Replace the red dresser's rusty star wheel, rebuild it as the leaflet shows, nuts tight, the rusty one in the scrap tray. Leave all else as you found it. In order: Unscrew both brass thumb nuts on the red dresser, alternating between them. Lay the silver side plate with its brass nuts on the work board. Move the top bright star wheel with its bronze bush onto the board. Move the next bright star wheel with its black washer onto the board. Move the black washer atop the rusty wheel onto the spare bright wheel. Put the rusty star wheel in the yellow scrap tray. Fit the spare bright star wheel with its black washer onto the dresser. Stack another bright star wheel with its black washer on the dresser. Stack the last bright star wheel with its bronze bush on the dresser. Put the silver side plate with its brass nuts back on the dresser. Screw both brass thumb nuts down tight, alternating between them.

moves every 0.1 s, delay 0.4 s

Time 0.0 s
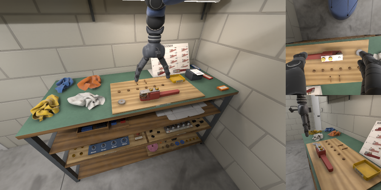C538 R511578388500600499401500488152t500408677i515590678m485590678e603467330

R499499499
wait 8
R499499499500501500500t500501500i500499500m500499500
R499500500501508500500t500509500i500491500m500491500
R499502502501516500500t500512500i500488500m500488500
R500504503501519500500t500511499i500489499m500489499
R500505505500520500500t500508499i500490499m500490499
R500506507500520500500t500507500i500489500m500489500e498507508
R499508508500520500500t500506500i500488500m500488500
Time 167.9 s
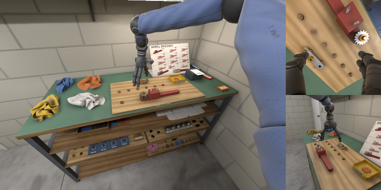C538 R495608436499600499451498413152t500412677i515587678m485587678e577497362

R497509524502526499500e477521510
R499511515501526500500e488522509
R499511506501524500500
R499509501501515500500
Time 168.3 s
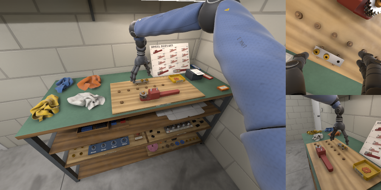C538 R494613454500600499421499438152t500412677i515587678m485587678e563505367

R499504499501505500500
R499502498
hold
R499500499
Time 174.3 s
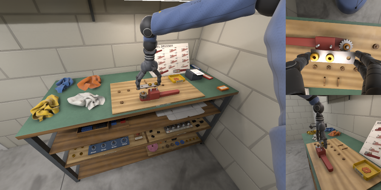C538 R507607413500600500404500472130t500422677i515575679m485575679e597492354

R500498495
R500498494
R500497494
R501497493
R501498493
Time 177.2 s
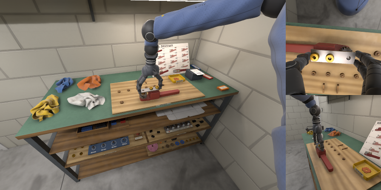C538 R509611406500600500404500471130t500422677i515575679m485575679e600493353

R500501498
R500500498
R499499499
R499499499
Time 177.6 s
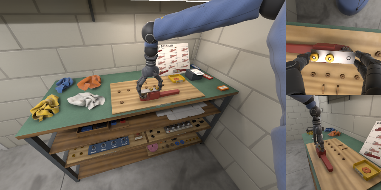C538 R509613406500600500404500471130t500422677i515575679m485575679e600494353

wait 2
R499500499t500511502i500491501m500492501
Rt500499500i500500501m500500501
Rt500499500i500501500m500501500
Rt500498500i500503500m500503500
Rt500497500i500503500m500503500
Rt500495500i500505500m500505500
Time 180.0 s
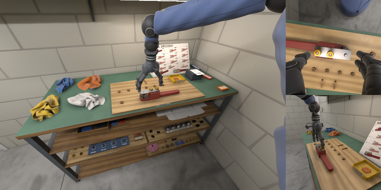C538 R509605406500600500412500452130t500423677i515576679m485575678e600489350

R500497499500452499500t500506500i500489500m500488500
R500497498500451499500t500508500i500489500m500488500
R500497499500450500500t500508500i500489500m500488500e494488494
R500498499500450500500t500509500i500489500m500488500
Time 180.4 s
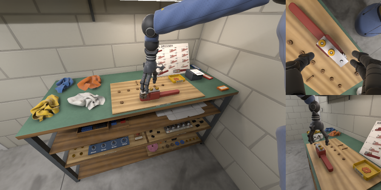C538 R509605406500600500458500409112t500430677i515565679m485563678e598485348

R500498499501450500500t500509500i500488500m500488500e492487493
R500498499501449500500t500509500i500488500m500488500
R500498499500448500500t500509500i500488500m500488500
R500498499500449499500t500511500i500487500m500488500e489488493
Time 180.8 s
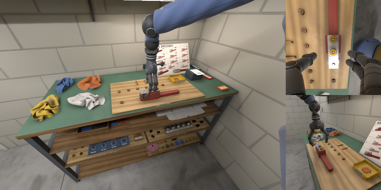C538 R510605406500600500529500404089t500439677i515552678m485549678e595479345

R501499499500449499500t500511500i500487500m500488500
R501498499500450500500t500512500i500487500m500494500e489488492
R501499499500449500500t500513500i500494500m500494500
R501499499500449500500t500513500i500495500m500496500
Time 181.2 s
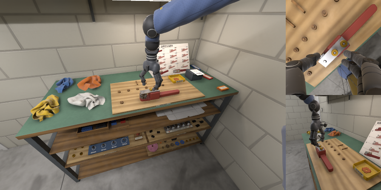C538 R510605406500600500587500452064t500450677i515538679m485535678e591473342

R501499499500450500500t500513500e487488492
R501499499500449500500t500503499i500496499m500496499
R501499499500450500500t500505500i500499500m500499500
R501500499500455500500e493496498
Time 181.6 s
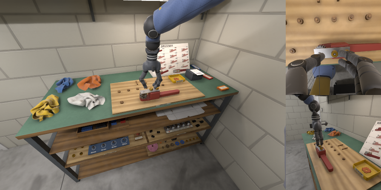C538 R511605406500600500594500533036t500467677i515525679m485525678e585466337

R500504499501474500500t500503500i500501500e502505505
R500507499501492500500e508512511
R500508499e509514512
R499506499500500500500t500506500i500494500m500495500e507513511
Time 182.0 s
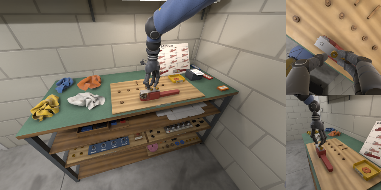C538 R512605407500600500549500587026t500474677i515523678m485523678e580461334

Ri500495500e504509508
Rt500506500i500495500m500496501
Rt500501500i500494500m500496501
Rm500495500
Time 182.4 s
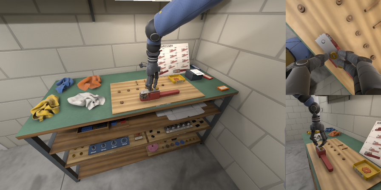C538 R512608407500600500542500591023t500476677i515522678m485521678e583465337

Rt500503499i500499499m500499499
Rt500507497i500497498m500497498
Rt500511496i500495497m500495497
Rt500512495i500493497m500493497
Rt500509497i500494498m500494498
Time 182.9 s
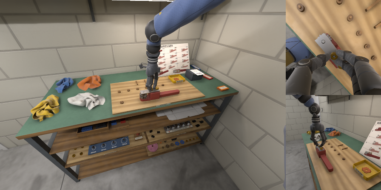C538 R512609407500600500542500591014t500480677i515517678m485517678e583465337

Rt500510497i500493498
Rm500494498
Rt500510496
R499499499500505500500e505509506
R498500499500522500500e525531520
R498500500500540500500t500508497e540550530
R499500500500548500500t500505499i500495498m500495499e531544526
R499500500500550500500t500504499i500496498m500497499
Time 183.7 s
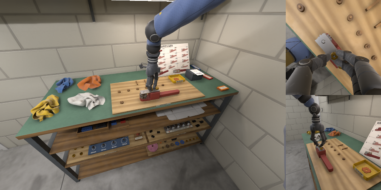C538 R512609406500600500543500590012t500482677i515516678m485516677e583465337

R498500500500550500500i500497499
R498500500500550500500
R499500500500549500500e504514508
R499500500500549500500
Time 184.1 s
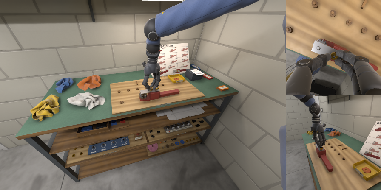C538 R511608407500600500589500546011t500482677i515516678m485516678e596482346

R499500500500550500500
R500501500500549500500e504514507
R500500500500547500500e500506504
R500500499500545500500
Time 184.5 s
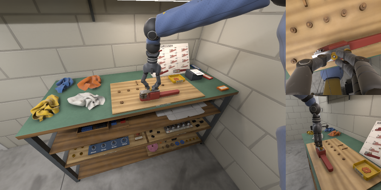C538 R511608407500600500599500483012t500482677i515516678m485516678e599486349

R500500499500545500500e502509505
R501500499500547500500
R500500499500549500500
R500500499500550500500e504513506
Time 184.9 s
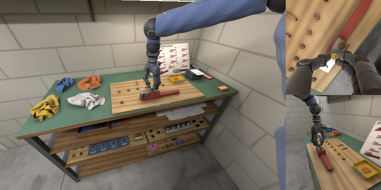C538 R511608408500600500564500423012t500482677i515516678m485516678e601490351

R500501499500549500500
R500500498500549500500
R500500498500550500500e504513505
R500501498500550500500
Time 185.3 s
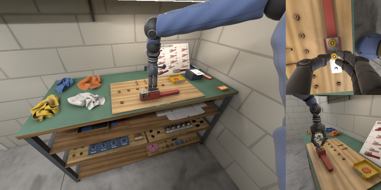C538 R512609408500600500490500401012t500482677i515516678m485516678e604496353

R500500498500550500500e503511505
R500500497500549500500
R500501497500549500500
R499501498500549500500e501512505
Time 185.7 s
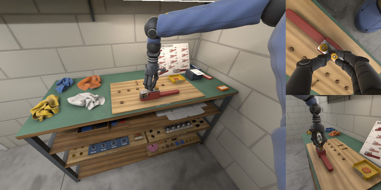C538 R512608407500600500426500432012t500482677i515516678m485516678e606500354

R499500498500548500500e499499500
R499500497500546500500e497493498
R499500497500545500500
R498501498500546501500e502508503
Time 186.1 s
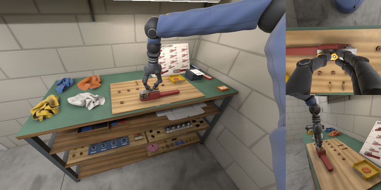C538 R512609407500600500400500499011t500483677i515516678m485516678e607504356

R498501498500548501500
R498500498500547500500e498497499
R498500499500545500500e496494498
R498500498501541500500t500503499i500497499m500497500
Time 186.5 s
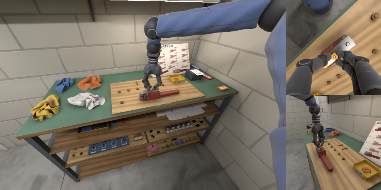C538 R512609407500600500416500555011t500483676i515516678m485517678e607503356

R499499499500525500500t500501500i500499500m500499500e500500500
R499497499500506500500t500499500i500501500m500501500e496488496
R499495499500484500500t500498500i500502500m500502500e494481493
R500493499500466500500t500497500i500504500m500504500e496484493
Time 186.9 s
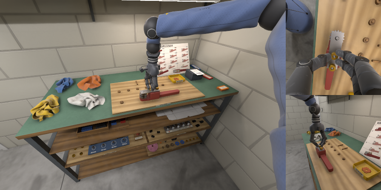C538 R512608406500600500470500595011t500482676i515516678m485516678e606502355

R500493499500457500500t500497500e497487494
R500494499500454500500t500497500i500503500e497489495
R500495500500453500500e496490495
R501496500501451499500m500501500e496490495
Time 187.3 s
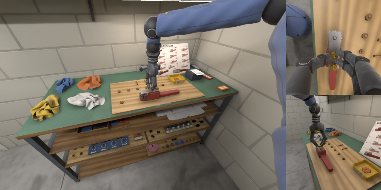C538 R512607406500600500461500592016t500480677i515518678m485518678e605496353

R501497500501452499500e497491496
R502498501500453499500
R502498501500455500500
R503499501500457500500
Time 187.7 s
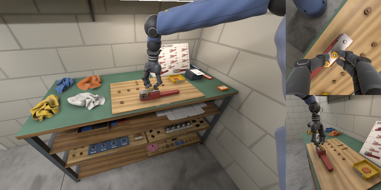C538 R512606407500600500415500553021t500478677i515521678m485521678e603492351

R504499501500457499500
R504498502500454499500
R504498502500453499500
R504498501500452500500e496490494
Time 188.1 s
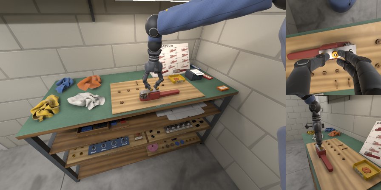C538 R514606407500600500402500480021t500477677i515521678m485521678e603488348

R504499501500452500500e495488493
R505498501500452500500e495490494
R505498501500452499500e495490494
R504498501501452499500e494490494
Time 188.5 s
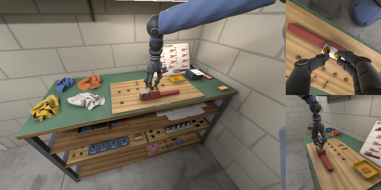C538 R516606409500600500431500428021t500477677i515521678m485521678e602485347

R504498501501452500500e494489494
R504498501500450500500e494489494
R504498500500450500500e492489494
R503499499500450499500e491489494
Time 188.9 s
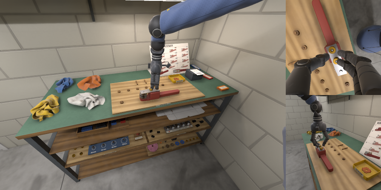C538 R518606409500600500495500400021t500477677i515521678m485521678e599479344

R503499499500450499500
R503498500500450500500e490489493
R502498499500450500500
R501498498501450500500
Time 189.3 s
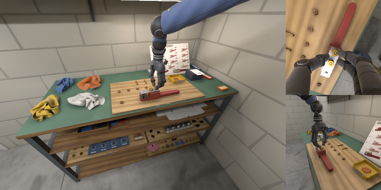C538 R520606410500600500564500423021t500477677i515521678m485521678e596474340

R500498498501451500500
R500499498500452500500
R499501498500452499500e495499501
R500503498500452499500e501504505
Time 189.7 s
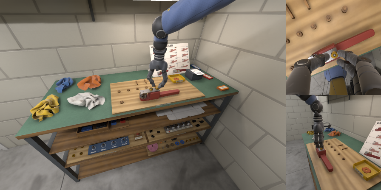C538 R521605410500600500599500486021t500477677i515521678m485521678e591468336

R500504498500453500500e503506506
R501505498500452500500e502506505
R500505498500458499500t500505500i500495500m500495500e502507506
R499502498500475499500e505508507
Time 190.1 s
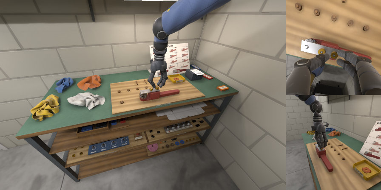C538 R522606410500600500579500561021t500477677i515521678m485521678e588465335

R499499499t500505500i500495500m500495500
Rt500500499i500495500m500500499
Rt500504498i500498499m500498499
Rt500508497i500497498m500495498
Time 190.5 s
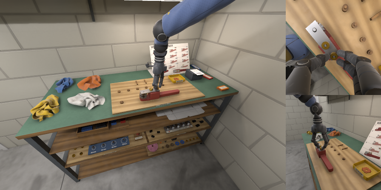C538 R522609410500600500535500594017t500479677i515519678m485519678e589466336

Rt500510497i500496498m500494499
Rm500495499
hold
Rt500509497i500495498m500494498
Rt500510497i500494498m500493498
Rt500510496
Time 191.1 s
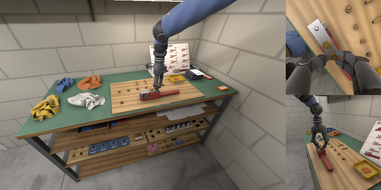C538 R522609410500600500533500594012t500482677i515516677m485517678e590467336

hold
R499499499500506500500e511512507
R499499499500525501500e528530516
R499500499500543501500
R499500499500551500500t500505498i500498499m500495498
R498500499500552500500
R499500500500552500500
R500500500500552500500t500504499
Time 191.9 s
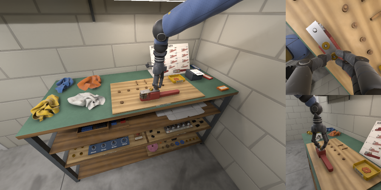C538 R522608410499600500554500584011t500483676i515515677m485517678e598475340

R499500500500551500500
R499499500500550500500e507515508
R499500499500551500500
R500500499500550500500
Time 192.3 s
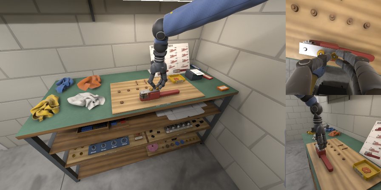C538 R522608410500600500595500533012t500483676i515516677m485517678e602480343

R500500500500550500500e506514507
R500500499500549500500
R500500499500549500500
R500500499500550500500e506514506
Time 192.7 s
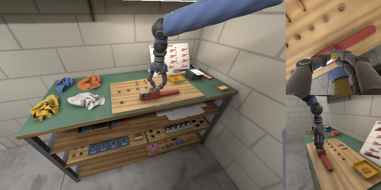C538 R522608410500600500587500451012t500482676i515516677m485517678e606488347

R501500499500549500500
R500500499500548500500
R500500499500550500500e506513505
R500500498500549500500
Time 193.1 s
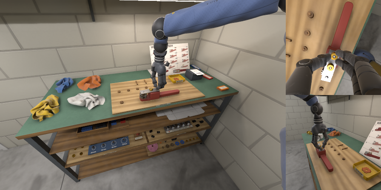C538 R522608411500600500541500409011t500482676i515515677m485517678e608491348

R500500498500550500500
R500500498500549501500e506512504
R500500498500550501500
R500500498500550500500
